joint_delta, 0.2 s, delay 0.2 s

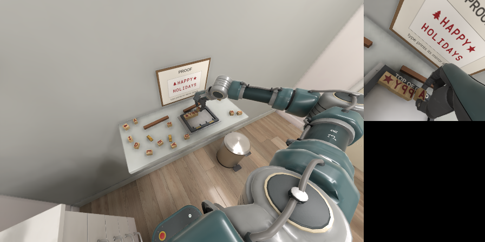R joints 76 85 -87 111 61 -50 39, 508 -373 905, 0 -2 -100, 100 -4 0, 10, tips 15 30 124, 15 66 125, 7 45 63, -10 42 57, -22 41 51. Torso joints 667. Camera 120 -43 1384, 56 -31 -77, -49 -87 0

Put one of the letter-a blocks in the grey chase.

R505503493500503503498490t501510497i502490498m500500500r499501499l500500500
